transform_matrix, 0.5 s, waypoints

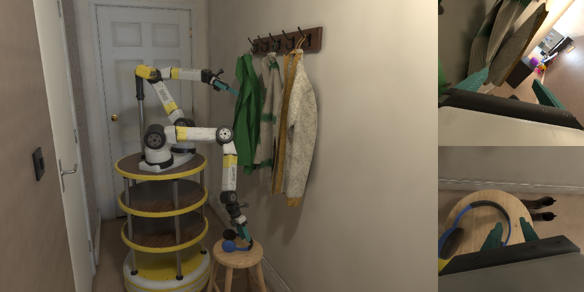R 607 -75 538, 36 11 -93, 80 -54 25, 44. L 392 205 1334, 85 -41 -32, -30 -89 33, 110. Camera 1146 -1518 1476, -42 87 -25, 90 43 -1
right matrix: 0.476 0.804 0.356 0.607 0.834 -0.541 0.107 -0.075 0.278 0.246 -0.928 0.538; gripper: 0.044
left matrix: 0.423 -0.304 0.854 0.392 0.188 -0.892 -0.411 0.205 0.886 0.335 -0.320 1.334; gripper: 0.110

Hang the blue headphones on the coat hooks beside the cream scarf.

right matrix: 0.491 0.813 0.313 0.619 0.822 -0.551 0.142 -0.068 0.288 0.188 -0.939 0.474
left matrix: 0.422 -0.304 0.854 0.392 0.188 -0.892 -0.411 0.205 0.887 0.334 -0.319 1.334
